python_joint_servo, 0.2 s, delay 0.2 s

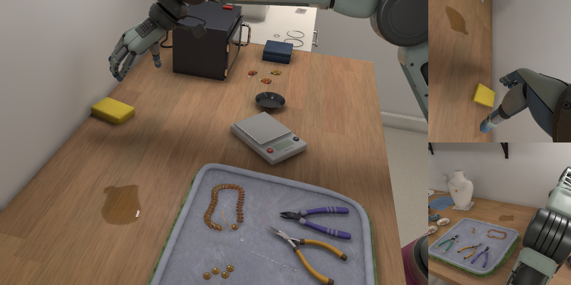R joints -20 34 30 64 8 52 -68, 853 454 125, 30 4 -95, -15 99 0, 81, tips 13 -10 103, 18 89 104, 3 90 105, -11 90 102, -24 88 86. Camera 97 733 547, 66 -43 -62, -51 -86 5
arm.servo_j([-0.344, 0.601, 0.524, 1.121, 0.141, 0.903, -1.181])
arm.gripper.move(0.081)
arm.move_thumb(0.013, -0.010, 0.103)
arm.move_index(0.018, 0.089, 0.104)
arm.move_middle(0.003, 0.090, 0.105)
arm.move_ring(-0.011, 0.090, 0.102)
arm.move_little(-0.024, 0.088, 0.086)

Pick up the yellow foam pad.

arm.servo_j([-0.370, 0.680, 0.526, 1.013, 0.119, 0.950, -1.212])
